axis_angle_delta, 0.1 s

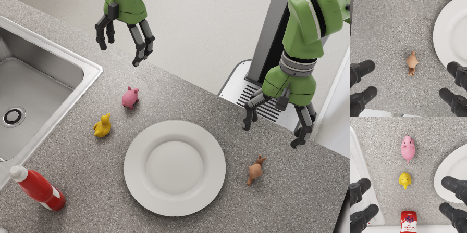R 664 -310 224, 30 0 -95, 1 100 0, 84, tips 18 -53 148, 18 48 147, -18 48 147, -18 -48 147. L 680 89 222, 33 13 -93, 6 -99 -12, 86, tips 18 54 148, 18 -48 147, -18 -48 147, -18 48 147. Camera 1043 65 827, -41 -25 -88, -51 86 -1

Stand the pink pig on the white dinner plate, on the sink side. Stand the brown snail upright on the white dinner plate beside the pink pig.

right position: 0.0 0.0 -0.1; rotation: -0.02 -1.00 0.01 0.3; gripper: 9.8; thumb: 0.0 -0.4 -0.1; index: 0.0 1.0 -0.1; middle: 0.0 1.0 -0.1; ring: 0.0 -1.0 -0.1
left position: -0.1 0.0 0.1; gripper: 8.2; thumb: 0.0 -0.3 -0.1; index: 0.0 0.3 0.0; middle: 0.0 0.3 0.0; ring: 0.0 -0.3 0.0
